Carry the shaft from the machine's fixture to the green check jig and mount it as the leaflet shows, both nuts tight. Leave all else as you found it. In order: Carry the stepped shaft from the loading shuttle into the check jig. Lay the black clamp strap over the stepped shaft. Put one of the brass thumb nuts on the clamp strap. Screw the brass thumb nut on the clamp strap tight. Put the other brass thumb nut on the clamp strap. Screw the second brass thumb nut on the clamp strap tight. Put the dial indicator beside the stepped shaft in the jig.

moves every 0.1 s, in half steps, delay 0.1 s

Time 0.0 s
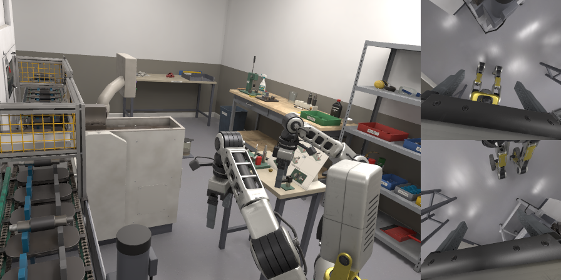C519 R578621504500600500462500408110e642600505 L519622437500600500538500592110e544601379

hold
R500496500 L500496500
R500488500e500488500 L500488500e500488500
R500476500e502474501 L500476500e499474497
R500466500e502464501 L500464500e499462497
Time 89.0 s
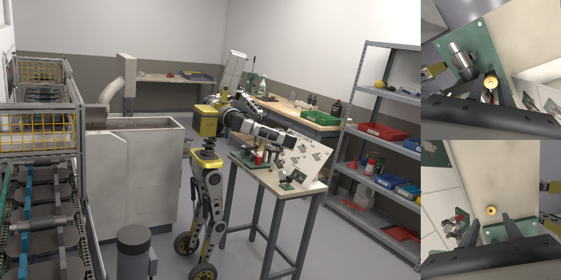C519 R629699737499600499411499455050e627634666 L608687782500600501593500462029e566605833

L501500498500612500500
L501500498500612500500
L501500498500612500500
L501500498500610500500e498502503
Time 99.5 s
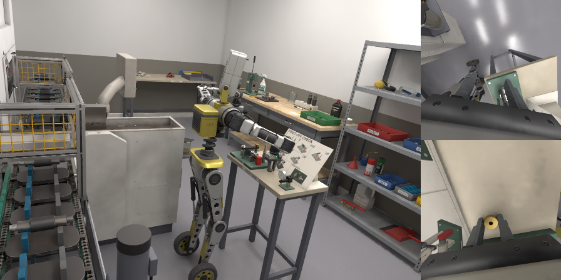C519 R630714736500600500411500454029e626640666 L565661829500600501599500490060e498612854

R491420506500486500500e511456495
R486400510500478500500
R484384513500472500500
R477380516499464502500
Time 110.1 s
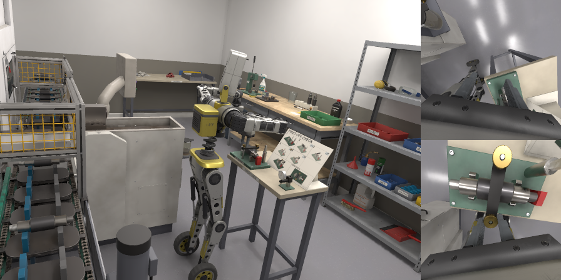C519 R583686769500600500560500420028e623627709 L565661829500600501599500490060e498612854

R500500500500612500500
R500500500500612500500
R500500500500610500500
R501500498500610500500
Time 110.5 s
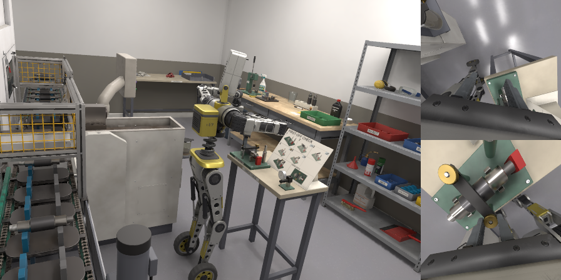C519 R583687769500600500480500402028e623630709 L565661829500600501599500490060e498612854

R501500498500610500500e501510496
R501500498500612500500
R499500497500612500500
R499500497500610500500
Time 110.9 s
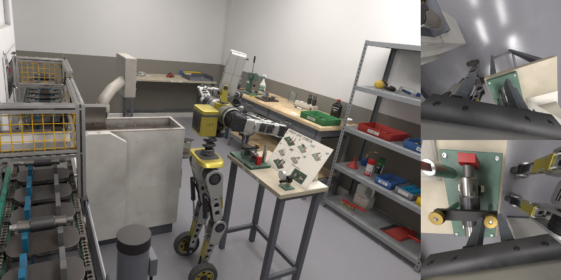C519 R584687770500600500414500450028e622633709 L565661829500600501599500490060e498612854

R499500497500610500500e498510499
R499500497500610500500
R499500497500610500500
R499500497500612500500
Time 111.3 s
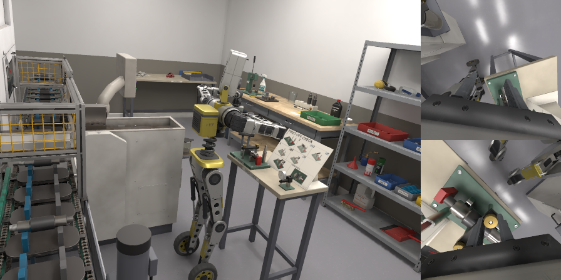C519 R584687770500600500405500531028e622636708 L565661829500600501599500490060e498612854

R498500496500612500500
R497500498500610500500
R497500498500610500500e496516499
R497500498500610500500
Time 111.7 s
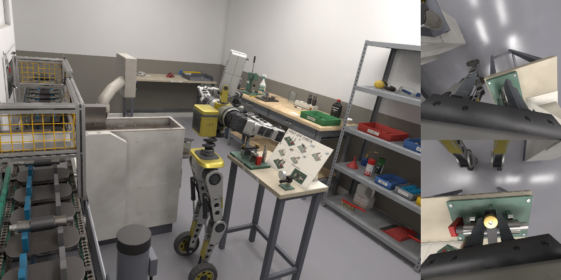C519 R584687770500600500460500592028e621640708 L565661829500600501599500490060e498612854

R497500498500610500500
R497500498502610501500
R498500499502598501500
R497500501500578500500e496512499
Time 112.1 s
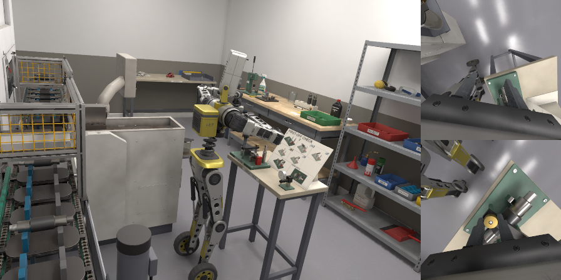C519 R584687769500600500540500592028e619646708 L565661829500600501599500490060e498612854

R497500501500552500500
R497500501502524501500
hold
hold
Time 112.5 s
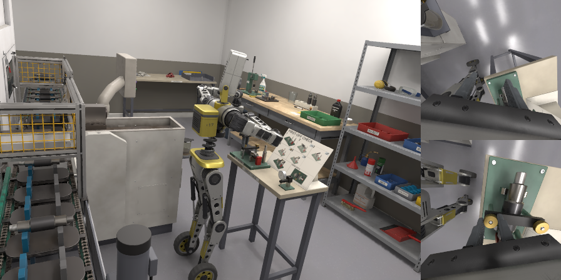C519 R584687769500600500567500574028e618646708 L565661829500600501599500490060e498612854

R497500501500498500514
hold
hold
hold
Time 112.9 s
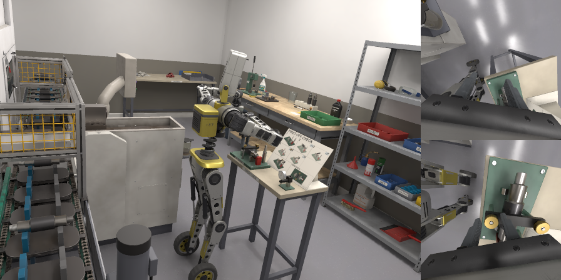C519 R583687769500600500567500574042e618646708 L565661829500600501599500490060e498612854

R501500498500496500500
R500500500500474500500
R500500500500448500500
R500500500500420500500
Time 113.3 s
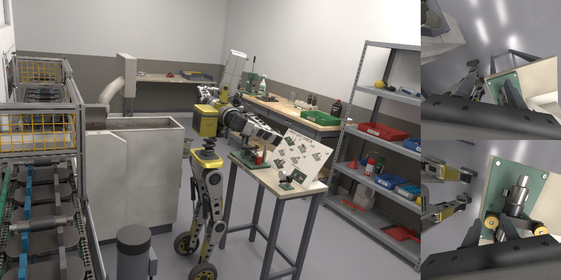C519 R583687769500600500551500586042e619645708 L565661829500600501599500490060e498612854

R500500500500400500500
R500500500500392500500
R500500500500390500500
R500500500500390500500e509472501
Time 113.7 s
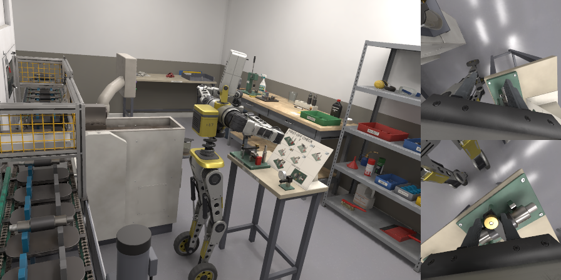C519 R583687769500600500474500597042e620641708 L565661829500600501599500490060e498612854

R500500500500390500500
R500498500500390500500
R500500500500388500500
R500500500500388500500
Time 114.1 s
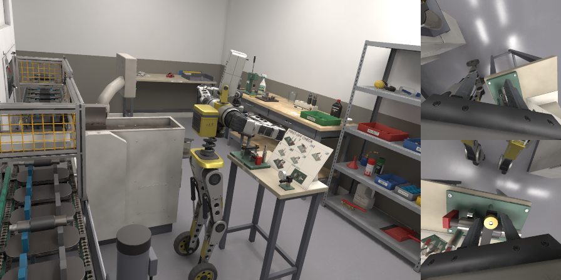C519 R583687769500600500411500545042e622636708 L565661829500600501599500490060e498612854

R500500500498390499500
R500500500498390499500
R500500500500390500500
R500500500500390500500
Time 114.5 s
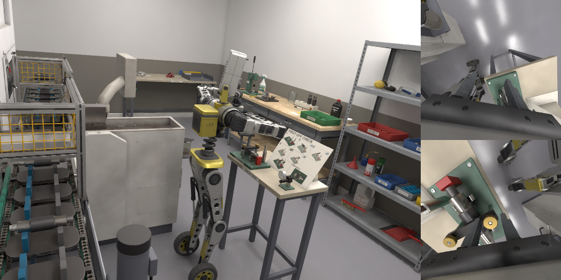C519 R583687769500600500407500463042e622633709 L565661829500600501599500490060e498612854

R500500500500390500500e503478502
R500500500500390500500
R500500500500390500500
R500500500500390500500
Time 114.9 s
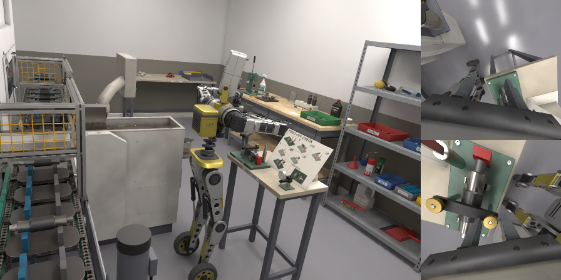C519 R583687769500600500465500406042e623630709 L565661829500600501599500490060e498612854

R500500500500388500500
R500500500500388500500
R500500500500390500500
R500500500500390500500
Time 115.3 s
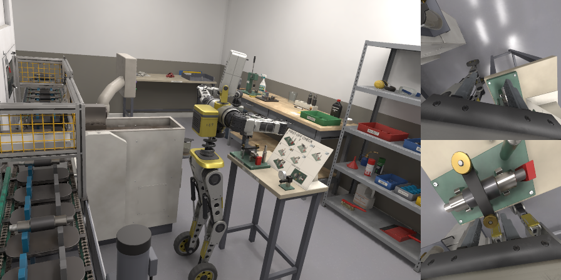C519 R583687769500600500547500412042e623628709 L565661829500600501599500490060e498612854

R500500500500394500500
R500500500500410500500e501484503
R500500500500432500460 Le498492499
R500498500500464500460
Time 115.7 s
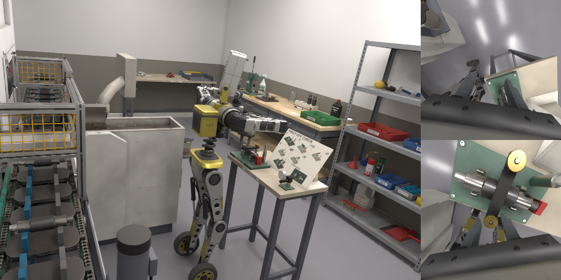C519 R583687769500600500592500460037e623625710 L565661829500600501599500490060e498612854

R500500500500490500463
R499500502
R499500502500504500500
R499500502502526501500
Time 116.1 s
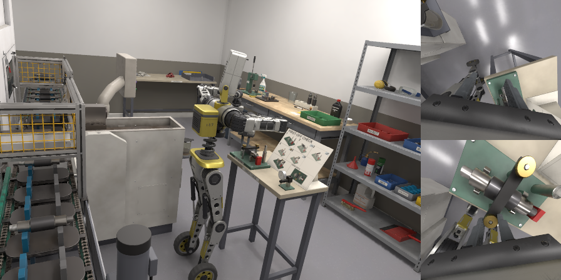C519 R584687769500600500593500464029e623625710 L565661829500600501599500490060e498611854

R499500502502552501500
R500500500500580500500
R500500500500600500500
R500500500500610500500
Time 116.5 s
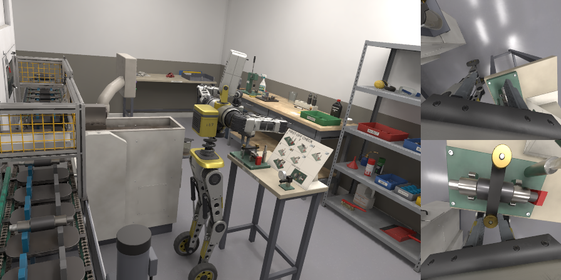C519 R583687769500600500559500420029e623626709 L565661829500600501599500490060e498611854

R500500500500612500500
R500500500500610500500
R500500500500610500500
R501500498500612500500
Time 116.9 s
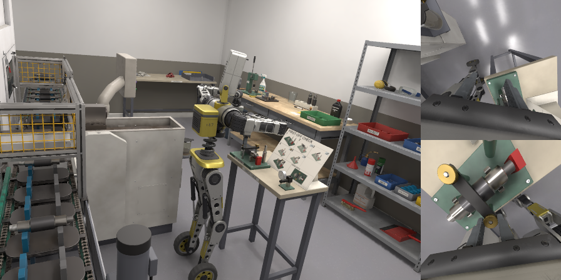C519 R583687769500600500480500402029e623630709 L565661829500600501599500490060e498611854

R501500498500612500500
R501500498500610500500e499510497
R501500498500610500500
R499500497500610500500
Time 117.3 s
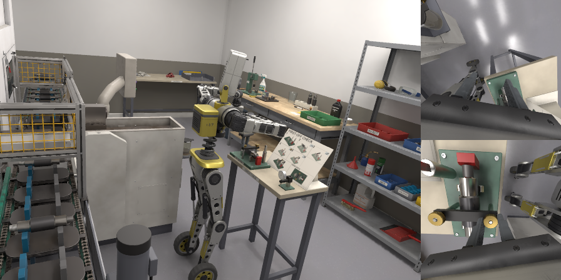C519 R583687770500600500413500450029e622632709 L565661829500600501599500490060e498611854

R499500497500610500500
R499500497500612500500e498510499
R499500497500612500500
R498500496500610500500
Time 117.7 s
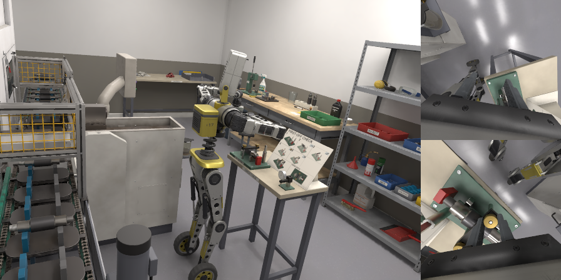C519 R584687770500600500405500532029e622635708 L565661829500600501599500490060e498611854

R498500496500610500500
R498500496499610502500
R497500498499610502500
R497500498500610500500e496516499
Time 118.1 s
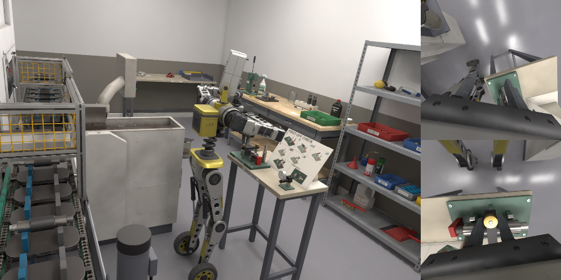C519 R584687770500600500460500592029e621640708 L565661829500600501599500490060e498611854

R497500498500610500500
R497500498500610500500
R497500498502608501500
R496500499502590501500
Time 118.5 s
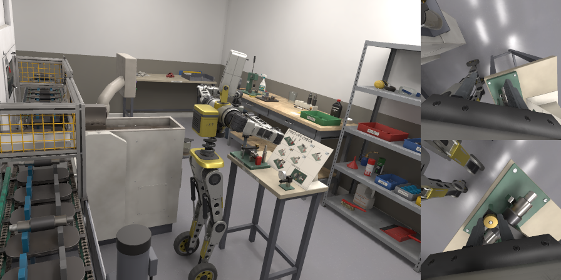C519 R584687769500600500541500591029e619645708 L565661829500600501599500490060e498611854

R497500501502566501500
R497500501500536500500
hold
hold
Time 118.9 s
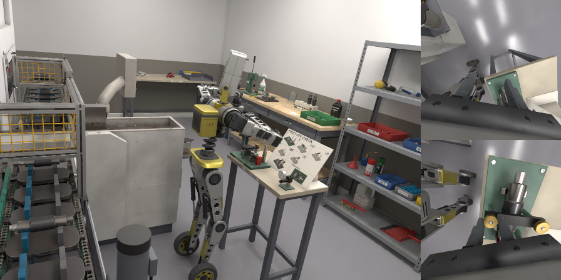C519 R584687769500600500568500574029e618647708 L565661829500600501599500490060e498611854

R497500501502500501515
R497500501502498501513
R500500500500498500500
hold
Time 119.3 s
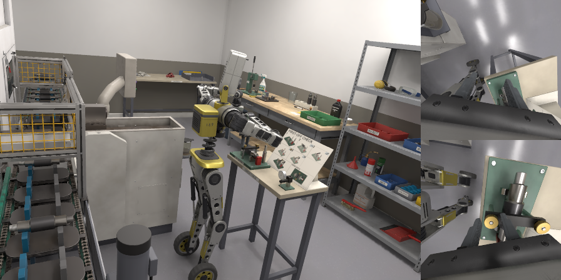C519 R583687769500600501567500574042e618647708 L565661829500600501599500490060e498611854

R500500500500496500500
R500500500500474500500e504486501
R500500500500448500500
R500500500500420500500
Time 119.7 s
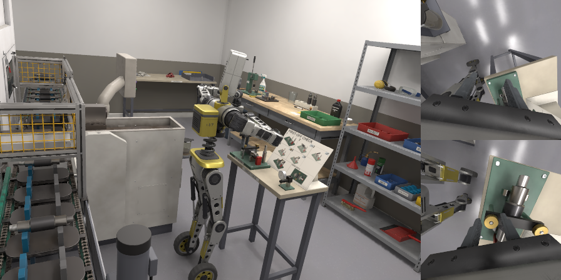C519 R583687769500600500551500586042e619645708 L565661829500600501599500490060e498611854

R500500500500400500500
R500500500500392500500
R500500500500390500500
R500500500500390500500
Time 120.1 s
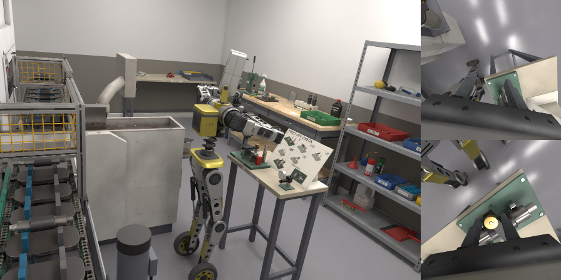C519 R583687769500600500475500597042e620641708 L565661829500600501599500490060e498611854

R500500500500390500500
R500500500500388500500e508472503
R500500500500388500500
R500498500500390500500
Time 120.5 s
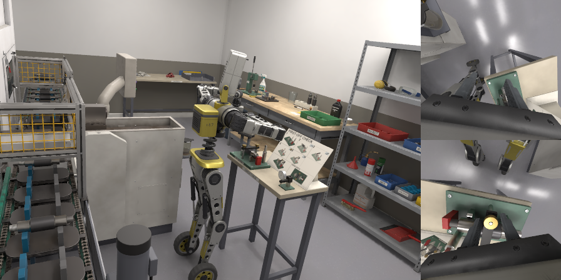C519 R583687769500600500411500545042e622636708 L565661829500600501599500490060e498612854

R500500500500390500500
R500500500500390500500
R500500500500390500500
R500500500501390498500
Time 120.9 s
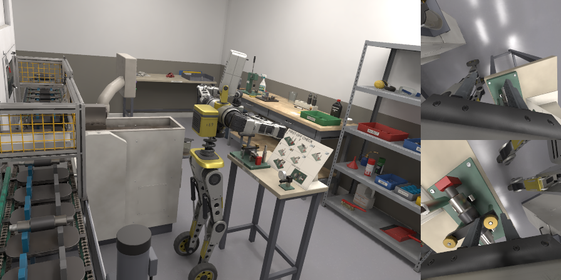C519 R583687769500600500407499464042e622633709 L565661829500600501599500490060e498611854

R500500500501390498500
R500500500500390500500
R500500500500388500500e502482501
R500500500500388500500
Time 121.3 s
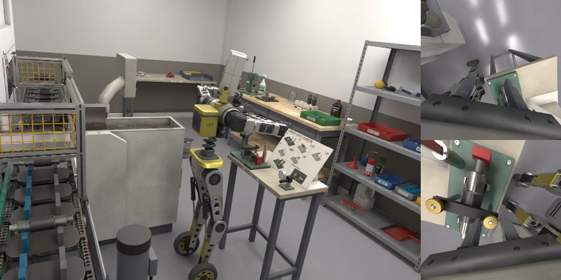C519 R584687769500600500465500406042e623630709 L565661829500600501599500490060e498611854

R500500500500390500500
R500500500500390500500
R500500500500390500500
R500500500501390498500
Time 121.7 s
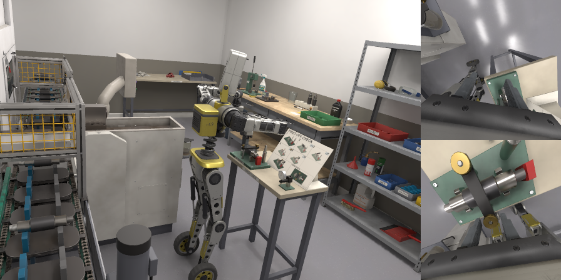C519 R583687769500600500546500411042e623628709 L565661829500600501599500490060e498611854

R500498500501392498500
R500498500500410500500
R500500500500434500460
R500502500500464500460
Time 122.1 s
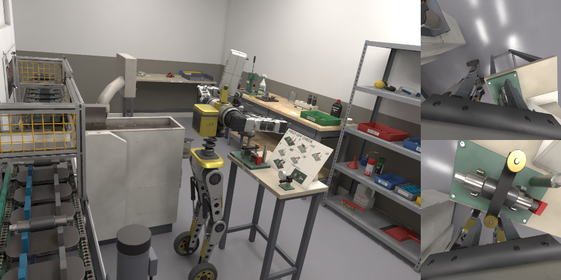C519 R584687769500600500591500459029e623626709 L565661829500600501599500490060e498611854

R500500500500488500471
hold
R500500500500504500500
R500500500500526500500e500498500
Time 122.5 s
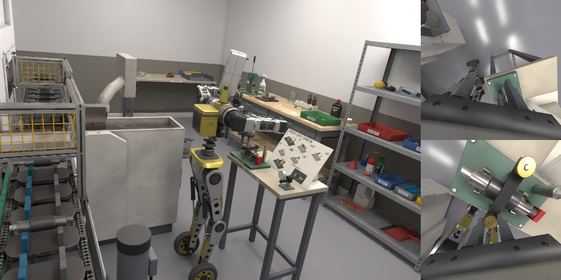C519 R584687769500600500593500464029e623626709 L565661829500600501599500490060e498611854

R500500500500554500500
R500500500500580500500
R500500500500600500500
R500500500500608500500e500506500
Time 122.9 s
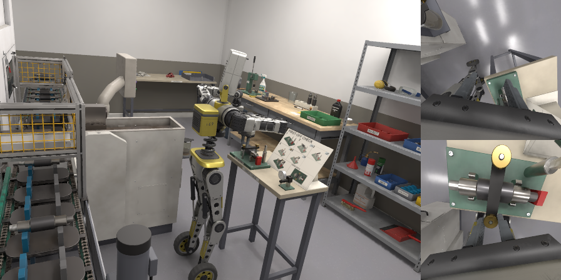C519 R584687769501600500559500419029e623627709 L565661829500600501599500490060e498611854

R500500500500610500500
R500500500500612500500
R500500500502612501500
R500500500502610501500e501510496
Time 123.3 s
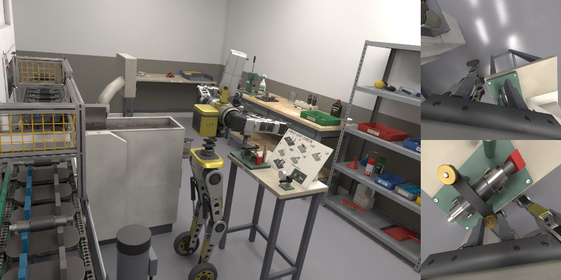C519 R584687769501600500479500402029e623630709 L565661829500600501599500490060e498611854

R500500500500610500500
R499502497500612500500
R499502497500612500500
R499502497500610500500
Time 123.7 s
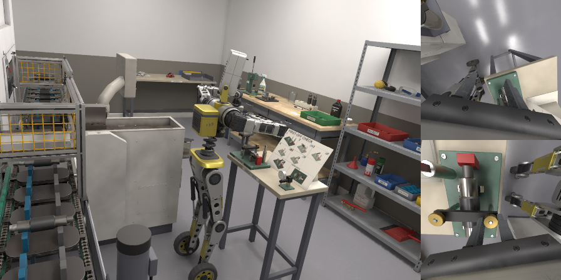C519 R584687770500600500413500451029e622632709 L565661829500600501599500490060e498611854

R499502497500610500500e499510497
R499502497500610500500
R499502497500610500500
R498502499500612500500
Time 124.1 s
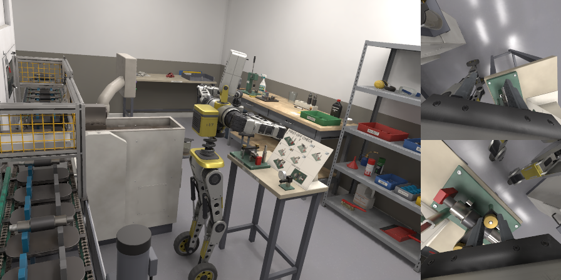C519 R584687770500600500405500531029e622635709 L565661829500600501599500490060e498611854

R498502499500612500500
R498502499500610500500
R498502499500610500500e497516498
R498502499500610500500
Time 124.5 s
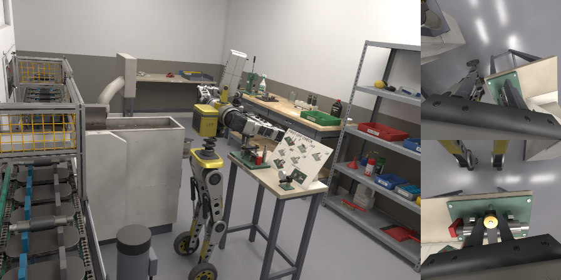C519 R584687769500600500461500592029e621640708 L565661829500600501599500490060e498611854

R498502499502610501500
R498502499502610501500
R498502499500608500500
R498502499500590500500e494516498
